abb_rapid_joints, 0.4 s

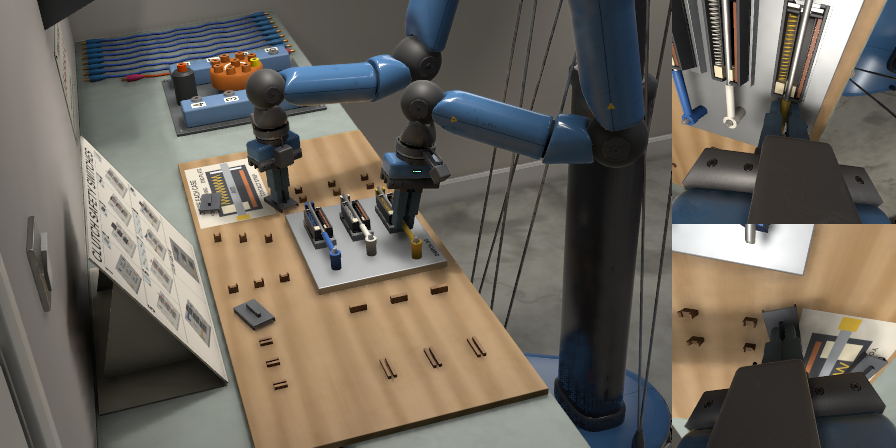R joints -9 13 87 0 -100 -100, 511 -144 34, 0 0 -100, 94 34 0, 5. L joints -31 -18 123 -6 -95 -60, 332 91 59, 21 0 -98, -98 0 -21, 11. Torso joints 782. Base. Camera 754 1454 890, -19 -84 -50, -96 26 -8
T_ROB_R: MoveAbsJ [-9.4,13.1,86.5,0.1,-99.8,-100.5], vmax, fine, tool0;
T_ROB_R: g_MoveTo 5.2;
T_ROB_L: MoveAbsJ [-31.3,-17.6,123.1,-6.2,-95.2,-60.0], vmax, fine, tool0;
T_ROB_L: g_MoveTo 10.9;
Set_torso [781.6];
Set_base [0.0,0.0,0.0];

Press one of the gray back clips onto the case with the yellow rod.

T_ROB_R: MoveAbsJ [-9.4,13.2,86.8,0.1,-100.1,-100.5], vmax, fine, tool0;
T_ROB_R: g_MoveTo 0.0;
T_ROB_L: MoveAbsJ [-31.1,-17.7,123.2,-6.1,-95.2,-60.1], vmax, fine, tool0;
T_ROB_L: g_MoveTo 23.5;
Set_base [0.1,0.1,0.0];
